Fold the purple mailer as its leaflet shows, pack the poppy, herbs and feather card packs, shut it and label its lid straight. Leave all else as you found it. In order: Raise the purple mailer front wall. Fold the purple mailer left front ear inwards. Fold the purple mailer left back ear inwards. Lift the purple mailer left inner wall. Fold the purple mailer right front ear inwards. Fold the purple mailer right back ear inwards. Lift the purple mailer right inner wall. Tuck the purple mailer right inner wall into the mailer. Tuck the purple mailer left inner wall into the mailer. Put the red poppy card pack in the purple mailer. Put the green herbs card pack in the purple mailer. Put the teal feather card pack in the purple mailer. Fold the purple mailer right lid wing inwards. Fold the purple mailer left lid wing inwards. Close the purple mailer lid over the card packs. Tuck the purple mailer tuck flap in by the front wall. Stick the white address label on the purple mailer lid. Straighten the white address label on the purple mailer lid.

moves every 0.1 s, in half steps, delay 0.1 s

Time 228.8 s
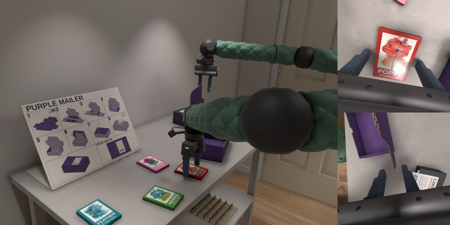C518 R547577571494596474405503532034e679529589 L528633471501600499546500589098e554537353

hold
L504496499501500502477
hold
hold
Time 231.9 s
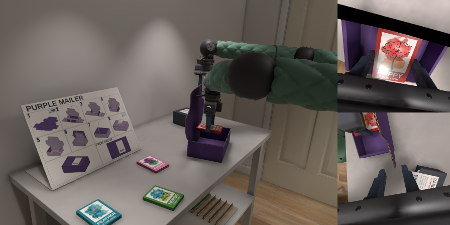C518 R548577571494596473405503532034e679529589 L552609527500600499532501595077e556526402

hold
hold
hold
L499498498
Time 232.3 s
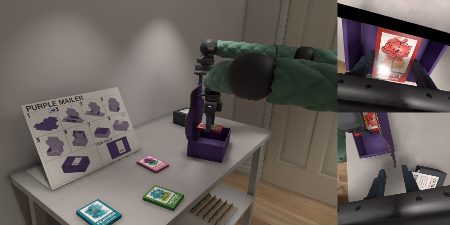C518 R548577571494596474405503532034e679529589 L551609526500600500533500595077e556526402

L499498496
hold
hold
hold
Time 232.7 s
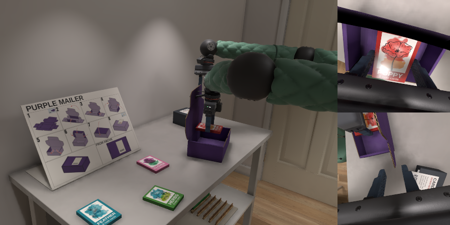C518 R548577571494596474405503532034e679529589 L551609526500600500533500595077e556526402

hold
L502534499
L503570500501502502500
L502586499
L502576499
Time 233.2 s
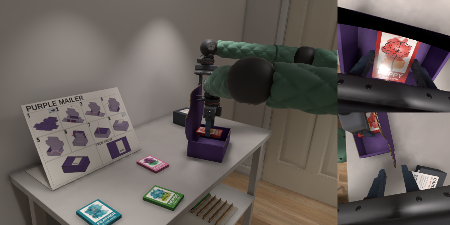C518 R548577571494596474405503532034e679529589 L551619526500600500533500594077e556533403

L502562496
L503546497500500500517
L503524497
L502506499
